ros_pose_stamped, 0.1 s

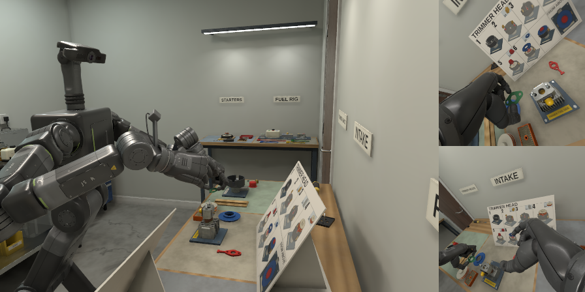R 460 -299 1182, 14 81 -57, 98 -17 0, 46, tips 15 5 124, 15 88 125, 6 43 74, -10 40 66, -21 40 59. L 484 -30 1029, 1 0 -100, -97 24 -1, 14, tips 17 -26 107, 17 -67 107, 6 -44 66, -10 -42 59, -21 -41 54. Base. Camera 528 -1096 1420, -2 98 -20, 100 1 -3
right_pose: {position: {x: 0.4601, y: -0.2991, z: 1.1816}, orientation: {x: -0.680, y: -0.569, z: -0.353, w: 0.297}}
right_gripper: {position: 0.0456}
right_thumb: {thumb_x: 0.0149, thumb_y: 0.0053, thumb_z: 0.1244}
right_index: {index_x: 0.0148, index_y: 0.0885, index_z: 0.1255}
right_middle: {middle_x: 0.0063, middle_y: 0.0434, middle_z: 0.0742}
right_ring: {ring_x: -0.0099, ring_y: 0.0402, ring_z: 0.0659}
right_little: {little_x: -0.0212, little_y: 0.0395, little_z: 0.0595}
left_pose: {position: {x: 0.4840, y: -0.0295, z: 1.0291}, orientation: {x: -0.615, y: 0.788, z: 0.000, w: 0.004}}
left_gripper: {position: 0.0144}
left_thumb: {thumb_x: 0.0170, thumb_y: -0.0261, thumb_z: 0.1066}
left_index: {index_x: 0.0172, index_y: -0.0672, index_z: 0.1075}
left_middle: {middle_x: 0.0059, middle_y: -0.0437, middle_z: 0.0664}
left_ring: {ring_x: -0.0104, ring_y: -0.0420, ring_z: 0.0592}
left_little: {little_x: -0.0213, little_y: -0.0409, little_z: 0.0537}
base: {forward: 0.0000, left: 0.0000, turn_left: 0.000}

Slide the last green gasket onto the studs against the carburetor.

right_pose: {position: {x: 0.4604, y: -0.2988, z: 1.1813}, orientation: {x: -0.680, y: -0.569, z: -0.353, w: 0.297}}
right_gripper: {position: 0.0460}
right_thumb: {thumb_x: 0.0148, thumb_y: 0.0047, thumb_z: 0.1244}
right_index: {index_x: 0.0149, index_y: 0.0887, index_z: 0.1255}
right_middle: {middle_x: 0.0063, middle_y: 0.0432, middle_z: 0.0735}
right_ring: {ring_x: -0.0099, ring_y: 0.0401, ring_z: 0.0659}
right_little: {little_x: -0.0210, little_y: 0.0396, little_z: 0.0595}
left_pose: {position: {x: 0.4762, y: -0.0471, z: 1.0316}, orientation: {x: -0.614, y: 0.789, z: 0.000, w: 0.001}}
left_gripper: {position: 0.0112}
left_thumb: {thumb_x: 0.0170, thumb_y: -0.0274, thumb_z: 0.1057}
left_index: {index_x: 0.0173, index_y: -0.0647, index_z: 0.1064}
left_middle: {middle_x: 0.0059, middle_y: -0.0437, middle_z: 0.0668}
left_ring: {ring_x: -0.0106, ring_y: -0.0421, ring_z: 0.0591}
left_little: {little_x: -0.0209, little_y: -0.0402, little_z: 0.0542}
